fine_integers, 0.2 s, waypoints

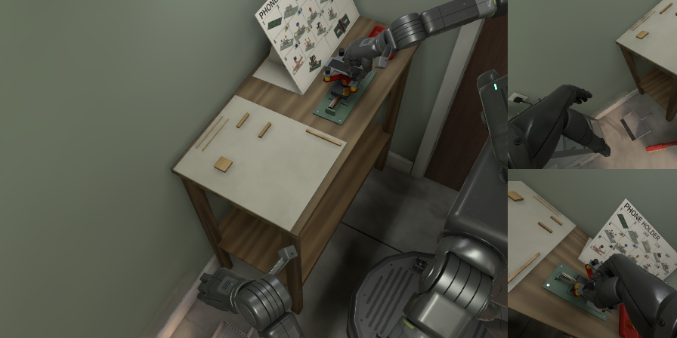R 489 -277 960, 6 0 -100, 100 3 6, 3, tips 17 33 125, 16 57 126, 7 45 63, -10 43 56, -22 42 51. L 395 429 988, 0 0 -100, -100 0 0, 96, tips 15 12 123, 21 -106 124, 4 -106 125, -13 -107 122, -28 -104 102. Base. Camera 114 592 1926, 38 -40 -84, -82 -57 -10
48911,-27689,95955,21557,22266,693,338,1675,3264,12452,1587,5676,12573,665,4528,6250,-1035,4297,5604,-2187,4159,5109,39515,42859,98789,22200,-22202,2,9600,1503,1196,12309,2111,-10565,12424,401,-10618,12530,-1256,-10691,12154,-2816,-10436,10223,0,0,0

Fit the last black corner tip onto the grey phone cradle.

48977,-27699,95806,21559,22264,680,0,1730,4801,11951,1895,4138,12014,662,4525,6321,-1050,4325,5596,-2141,4159,5097,39517,42871,98780,22205,-22206,24,9600,1503,1196,12309,2111,-10565,12424,401,-10618,12530,-1256,-10691,12154,-2816,-10436,10223,0,-15,-1
